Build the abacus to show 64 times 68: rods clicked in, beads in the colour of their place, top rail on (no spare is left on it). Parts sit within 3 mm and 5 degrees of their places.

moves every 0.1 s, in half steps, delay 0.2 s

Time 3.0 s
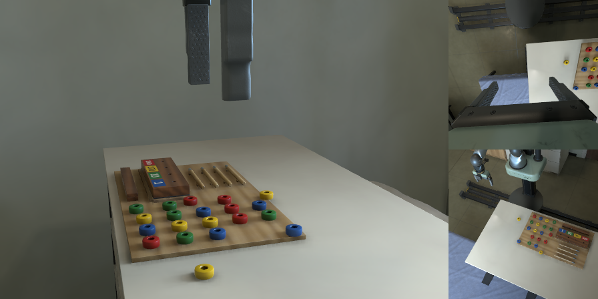C514 R497514356500600500472500596110e411428344

hold
B500504500
B500514500
B500527500
B501540500
B501549499
B500556499
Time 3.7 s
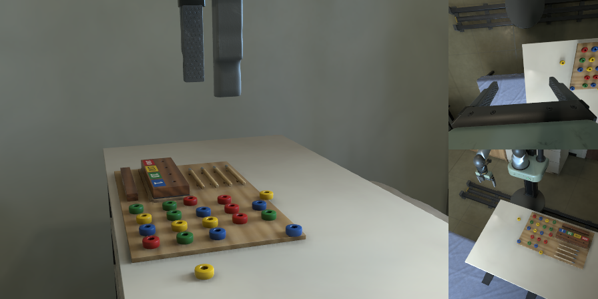C514 R494514366500600500473500596110e409428355

B501560499
B501561500
B500558500
B501552499
B501542499
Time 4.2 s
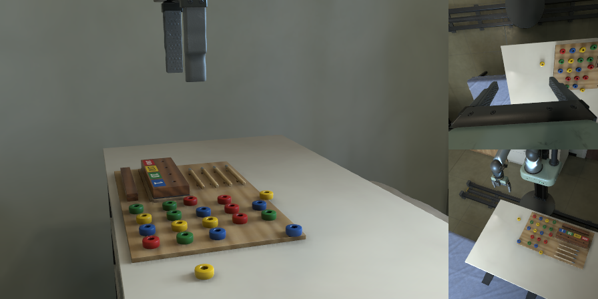C514 R485514398500600500473500596110e400428386

B500531500
B500519500
B500507500
hold
hold
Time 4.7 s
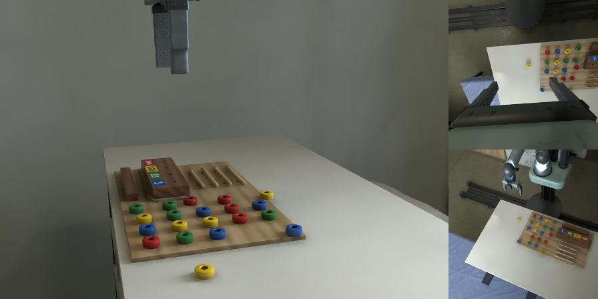C514 R482514413500600500473500596110e396428401

hold
hold
hold
R500508515501504502480
R499518533502510506460
R499530557506520508460
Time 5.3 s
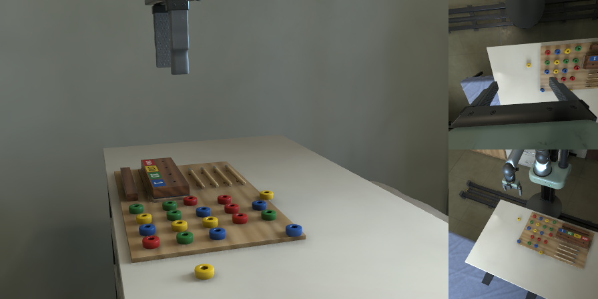C514 R482514412500600500473500596109e397428401

R497542580507528512460
R497548593508530514467
R499550598508532514500
R499550598508532514500
R499552598508532514500
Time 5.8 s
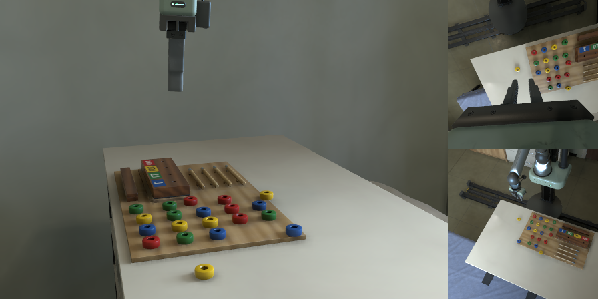C514 R481523430491599506493493600022e405431405

R498552597508532514500
R497550599510532513500
R499552598510532513500
R500552596510534513500
R499550598510534513500
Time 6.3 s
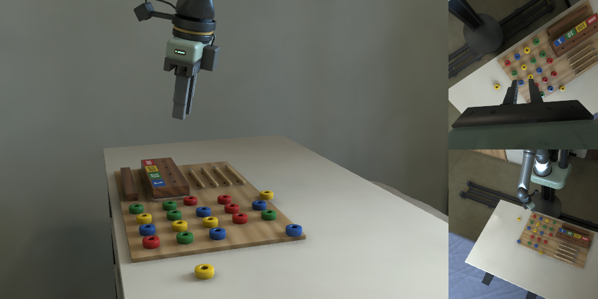C514 R481538457481597518526487596022e419438414

R499550598510532513500
R501550598508532514500
R501550598509532516500
R501550598510532513500
R500552596510534513500
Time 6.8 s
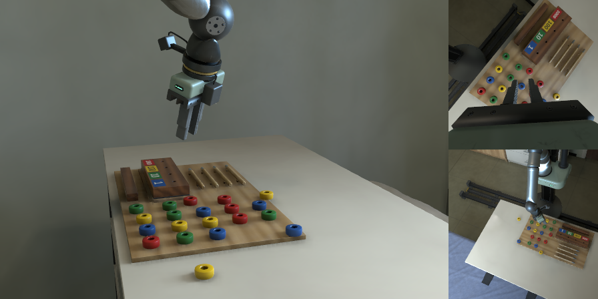C514 R480552485476592532556486582022e431448426

R501550598510534513500
R503550597510532513500
R501550598510532513500
R502552595510534513500
R502550595509534511500
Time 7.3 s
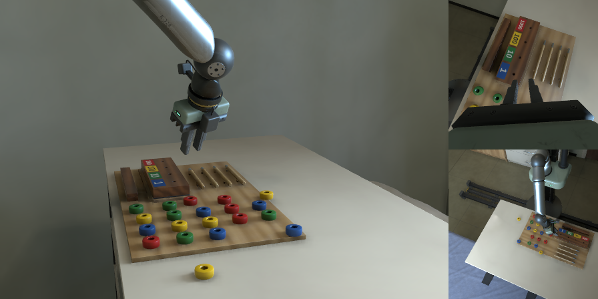C514 R480566512476585547580491559022e439462438

R501550593509532511500
R502546580508526509500
R504542559506520508500
R503530533504514505500
R502516514
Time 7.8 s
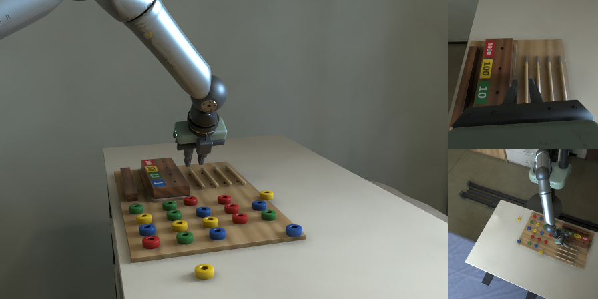C514 R480581537481578559595498532022e444478450

R502506504
hold
hold
hold
hold
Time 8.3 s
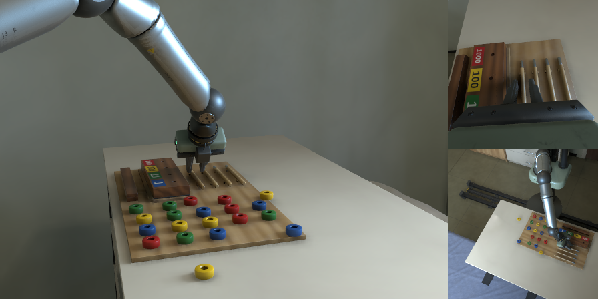C514 R480585542483577562597500526022e445483452

hold
R501500497
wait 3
R499508498500500500497
R499516498500500500494
R499520498
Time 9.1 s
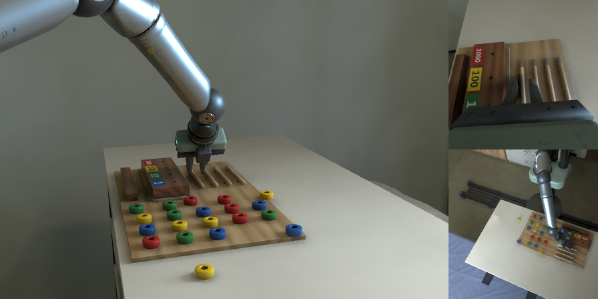C514 R480585542483577562597500526022e445483452

R499518498
R499512498
hold
hold
R500500500500500500484
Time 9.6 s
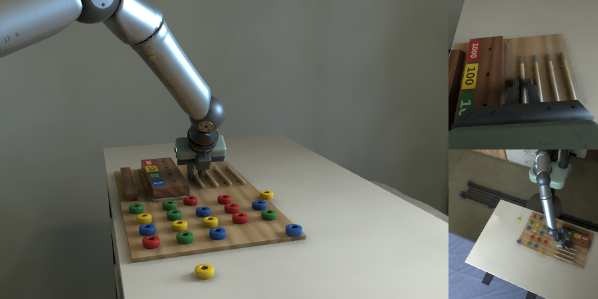C514 R480590541483577562596500526016e446486452

hold
hold
hold
hold
hold
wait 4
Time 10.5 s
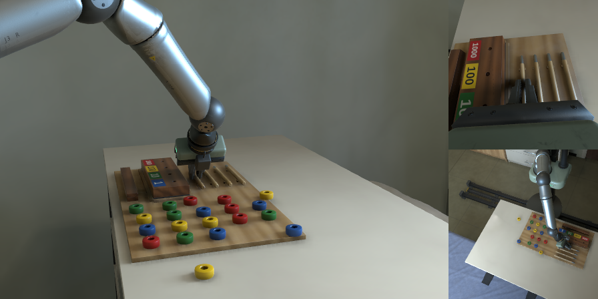C514 R480590541483577562596500526009e446486452

R500490500
R500478500499500498500
R498466501495494493500
R499458503491486484500
R497460503484476472500
R496464506477468462500
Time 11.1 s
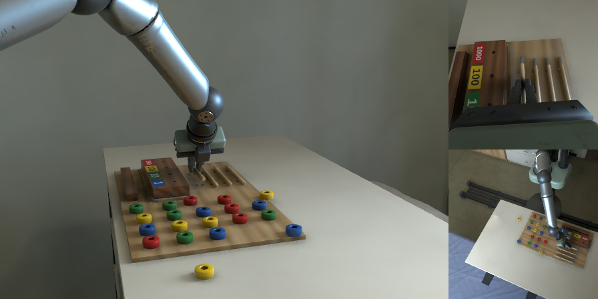C514 R480584542484579560595497530009e444482452

R493468509475466456500
R490468513474466455500
R488468514474464455500
R485470515474464455500
R484472518474464455500
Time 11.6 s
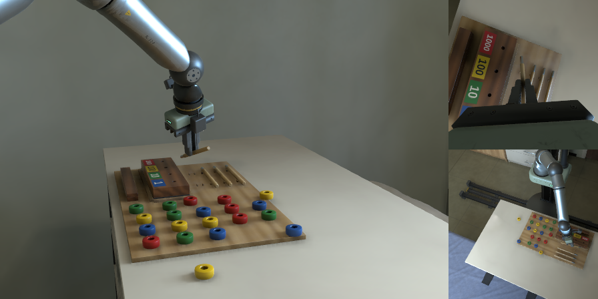C514 R478574544502592539576473560009e428474462

R480474519474464455500
R476476521474464455500
R474476520474464455500
R469480520473464453500
R467484521474464455500
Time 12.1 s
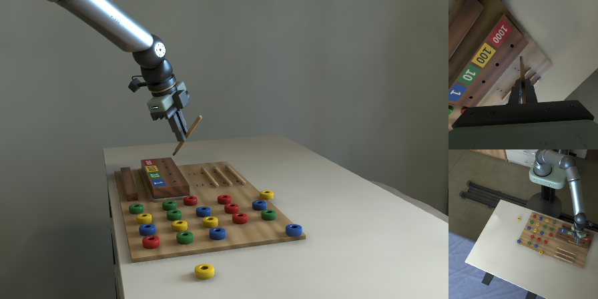C514 R472566549535591521531468590009e401471474

R465488520474464455500
R464492518474466455500
R462494518475466456500
R465500515476468460500
R473506509483476470500
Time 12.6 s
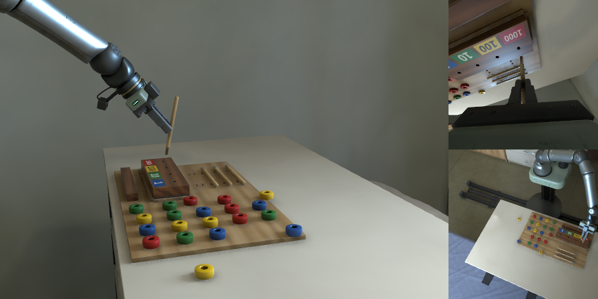C514 R463563554562576517492485599009e381474480

R483512507489486481500
R494514502495494489500
R498510501
R499504498
R500502500
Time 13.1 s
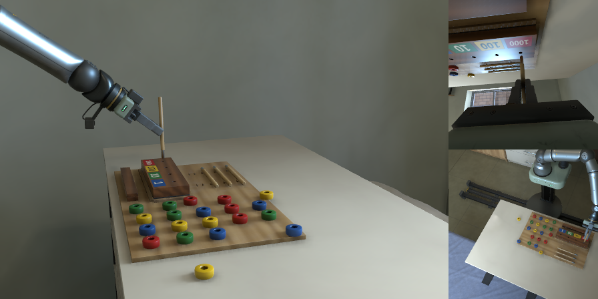C514 R458565556574564520474500597009e364483484

hold
hold
R499502498
R499504498
R499508498
R499514498
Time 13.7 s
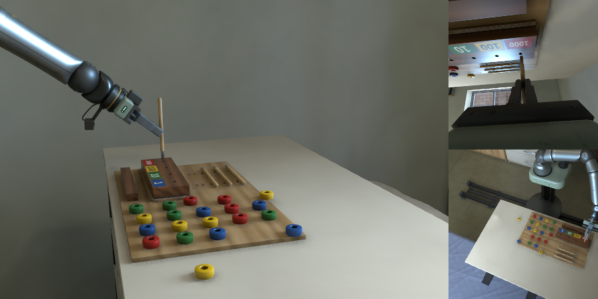C514 R458565556574564520474500597009e364483484

R500522500
R500530500501498502500
R500530500
R500528500
R498520501
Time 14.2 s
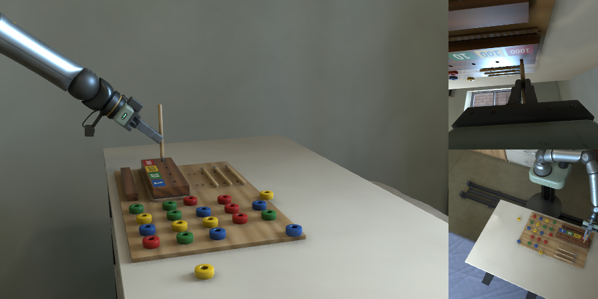C514 R458571556574565520474500596009e363487486

R498524501
R500522500497500503500
hold
R500516500
R500510500
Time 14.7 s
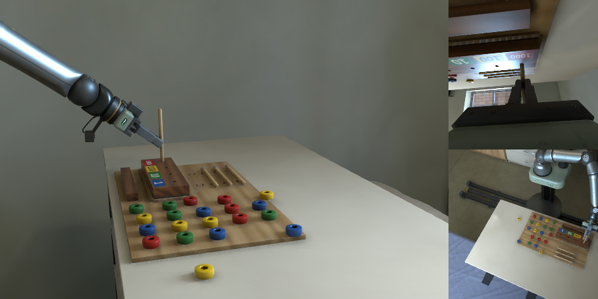C514 R458572556575563521474500596009e362489486

R500504500
R500498500
R500496500
hold
hold
